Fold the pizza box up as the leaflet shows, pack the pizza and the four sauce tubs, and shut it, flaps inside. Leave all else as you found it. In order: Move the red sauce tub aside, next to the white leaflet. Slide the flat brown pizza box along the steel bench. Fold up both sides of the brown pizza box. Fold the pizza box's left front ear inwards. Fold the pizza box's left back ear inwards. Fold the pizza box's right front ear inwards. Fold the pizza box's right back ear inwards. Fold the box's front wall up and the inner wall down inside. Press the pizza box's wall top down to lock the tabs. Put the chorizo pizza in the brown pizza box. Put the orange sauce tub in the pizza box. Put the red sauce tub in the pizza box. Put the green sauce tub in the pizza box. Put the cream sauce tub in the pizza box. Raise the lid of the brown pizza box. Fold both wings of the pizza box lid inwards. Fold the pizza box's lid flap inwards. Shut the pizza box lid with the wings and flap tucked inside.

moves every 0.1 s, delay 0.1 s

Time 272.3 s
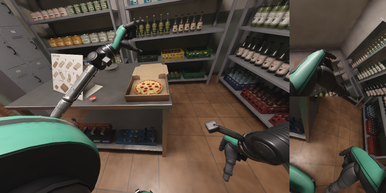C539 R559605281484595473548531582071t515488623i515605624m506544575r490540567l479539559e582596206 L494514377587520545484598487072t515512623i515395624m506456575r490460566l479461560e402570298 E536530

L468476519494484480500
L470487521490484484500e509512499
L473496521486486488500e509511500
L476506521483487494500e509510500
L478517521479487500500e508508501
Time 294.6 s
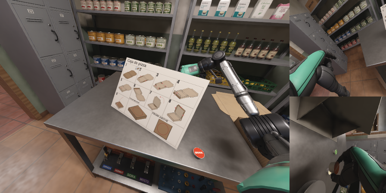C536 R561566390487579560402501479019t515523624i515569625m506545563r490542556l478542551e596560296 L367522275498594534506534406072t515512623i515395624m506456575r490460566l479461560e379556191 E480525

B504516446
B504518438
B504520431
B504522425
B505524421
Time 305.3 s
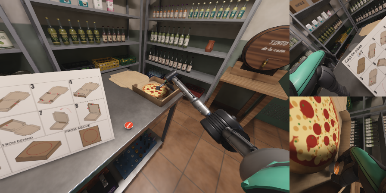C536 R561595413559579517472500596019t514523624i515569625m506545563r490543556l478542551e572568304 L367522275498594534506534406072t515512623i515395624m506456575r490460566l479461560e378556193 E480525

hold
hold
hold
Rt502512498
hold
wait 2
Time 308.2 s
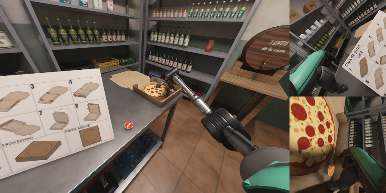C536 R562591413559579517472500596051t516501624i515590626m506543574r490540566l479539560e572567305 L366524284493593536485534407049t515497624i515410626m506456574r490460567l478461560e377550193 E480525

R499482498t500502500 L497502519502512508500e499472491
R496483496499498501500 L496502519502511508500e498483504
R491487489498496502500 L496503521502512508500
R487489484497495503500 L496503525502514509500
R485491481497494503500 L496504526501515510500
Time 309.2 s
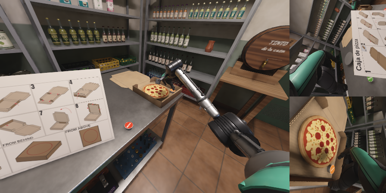C536 R547580396548585521453505588049t515502624i515590626m506543574r490540566l479539560e579570301 L361528311484587547430524433049t515497624i515410626m506456574r490460567l478461560e378546220 E480525

R458500447490483508500 L493515541502525518500
R458500447490483508500 L494525536502522516500
R458500447490483508500 L494535529502518512500
R457500447490483508500 L495544519502511508500
R457499447490483509500 L496548510501506505500
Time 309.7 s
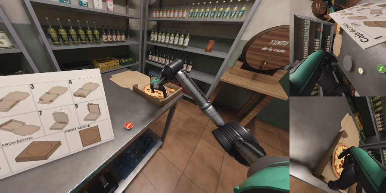C536 R525580371530593519429509570049t515502624i515590626m506543574r490540566l479539560e582575296 L357538330482580557406503466049t515497624i515410626m506456574r490460567l478461560e385538241 E480525

R457499448490483509500 L498551503
R457500448490483508500 L499550500
R457500448490483508500 L500551499e496528484
R458501448490483508500 L500550499
R457500448490483509500 L500551499
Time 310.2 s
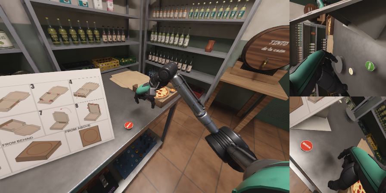C536 R503580345513599511411506545049t515502624i515590626m506543574r490540566l479539560e576581295 L357563333482579559404499471049t515497624i515410626m506456574r490460567l478461560e385551238 E480525

R458500450490483509500 L500549500
R471500465493488506500 L500535500
R487500484 L500515500
R498500496499499501500
hold
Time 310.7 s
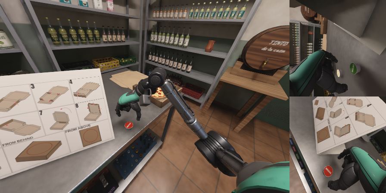C536 R487580325501600501403501523049t515502624i515590626m506543574r490540566l479539560e569586294 L357582333482579559404499471049t515497624i515410626m506456574r490460567l478461560e386559234 E480525

hold
hold
hold
R500500501
hold
hold
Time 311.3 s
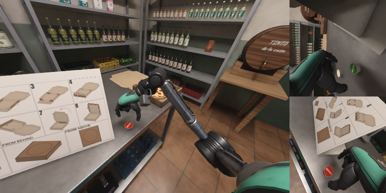C536 R487581325500600500403500523049t515502624i515590626m506543574r490540566l479539560e568586293 L356582333482579559404499471049t515497624i515410626m506456574r490460567l478461560e385559234 E480525

hold
R500515501t500506501i500496500 L501515500t500496500i500504500
R500529501 L502529501t500495500
R501531501t500506500i500496500 L502532501i500504500
R501521500i500496500 L500521501t500496500i500504500
R500516500t500502500 L500516500r500500499l501500499
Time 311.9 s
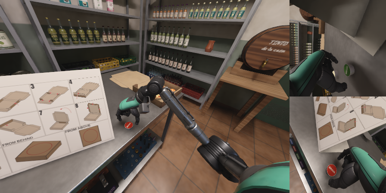C536 R487589326500600500403500523042t515508625i515586626m506543574r490540566l479539560e571589290 L357591333482579558404499471043t515493624i515414626m506456574r490460567l478461560e386562233 E480525

R500515499t500503500i500495500l500500499 L500515499t500493500i500507500m500500498r500500497l501500498
R500509499t500501500i500499500 L500509500t500501500i499500500m501500500r500500499l500501500
Rt500503500i500496500 L500503500t500495500i500505500m500500499l500501500
Rt500499500i500502500 Lt500501500i500498500m500500501r500500501l500500501
Lt500501500r500500501
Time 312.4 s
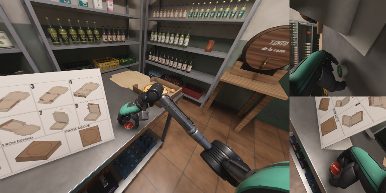C536 R487595326500600500403500523035t515512624i515581626m506543574r490540566l479539559e573591287 L357596333482579559404499471035t515488625i515420626m506456573r490460565l479461559e387564234 E480525

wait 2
R500500499t500503500i500497500 L500501499t500497500i500502500
R500500498t500508500i500492500 L500503499t500491500i500508500
Rt500512500i500488500 Lt500488500i500511500
Rt500511500i500488500 Lt500489500i500512500
Rt500510500i500489500 Lt500490500i500511500
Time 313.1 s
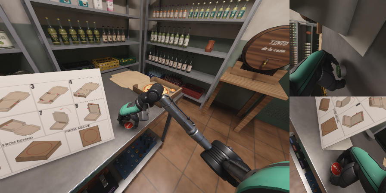C536 R487595325500600500403500523027t515517625i515576626m506543574r490540566l479539559e573591287 L357597333482579559404499471027t515482625i515424626m506456574r490460566l479461560e387565233 E480525

Rt500502500i500498500 Lt500495500i500502500
Rt500503499i500494499m500500499 Lt500497499i500505499m500500499r500500499l500500499
Rt501508498i502490497m500500497r500500497l500501498 Lt501493498i502511497m500500497r500500497l500500497
Rt501511497i502487496l501500497 Lt501490497i502514496l501500497
Rt501512497i501489497m500500497r500500497l501501497 Lt501489497m500500497r500500497
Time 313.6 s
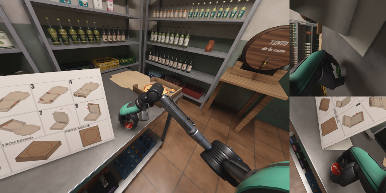C536 R487595325500600500403500523020t515521625i515570626m506543573r490540565l479539559e573591287 L357597333482579558404499471020t515478625i515430626m506456573r490460565l479461558e387565233 E480525

Rt501515497i501487497m500500497r500500497l501501498 Lt501485497i501513497m500500497r500500497l501499498
Rm500500497l501500498 Lm500500497l500500498
Rm500500497r500500497l500500498 Lm500500497r500500497l500500498
R501499499 Lt501487497m500500497r500500497l500500498
Rt501513497m500500497r500501497l500500498
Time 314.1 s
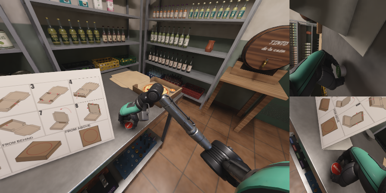C536 R487595325500600500403500523019t515522624i515569625m506544568r490540560l479540555e573591287 L357597333482579559404499471018t515477624i515431625m506456568r490460560l479461555e387565233 E480525

Li502514497m500500497r500499498l500499498
Rm500500497r500501498l500501498
hold
Lm500499498r499499499l500499499
R500493500m500501499r499501499l500501499 L500491499
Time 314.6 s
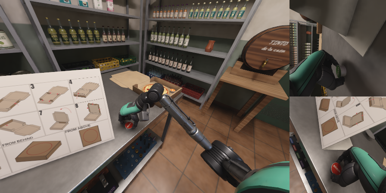C536 R487595325500600500403500523019t515522624i515569625m506544564r490541557l478541552e573591287 L357597333482579559404499471018t516477624i515431625m507456564r491459558l479459552e387565233 E480525

R500482500 L500475498
R503475503 L497462493r500499499
R507475508 L493460486
R512481515 L490463479
R515486520 L488466474e489488481
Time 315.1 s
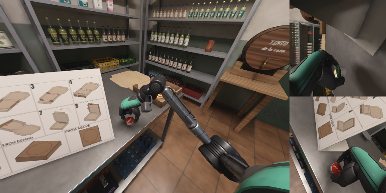C536 R489586327500600500403500523020t515522624i515569625m506545563r490542556l478542551e572588290 L355584329482579559404499471019t516477624i515431625m506455563r490458556l478459551e385561232 E480525

R517492522 L485464468
R518494524 L482459462500500499500
R521496527 L480454457
R525497532 L479454455
R527497534 L480454455500500500500
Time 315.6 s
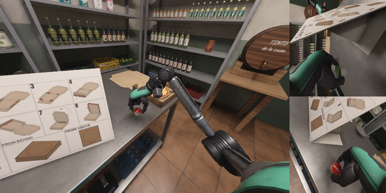C536 R498582339500600500403500523020t515522624i515569625m506545563r490542556l478542551e574584293 L347564312482579559404500471019t516477624i515431625m506455563r490458556l478459551e379554221 E480525

R529497536 L482453455
R528497536 L495454457
R528497537 L514458460e496489466
R528497536 L535465467
R529496536 L550473475500500500500
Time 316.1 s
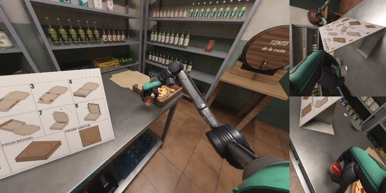C536 R512581357500600500403500523020t515522624i515569625m506545563r490542556l478542551e577578296 L345542290482579559404499471019t516477624i515431625m506455563r490458556l478459551e376546210 E480525

R527497533 L555481482e503480445
R523497530 L553486488e510452438
R520498526 L548488491e515440446
R521497527 L550488492e519449457
R525497531 L555486489
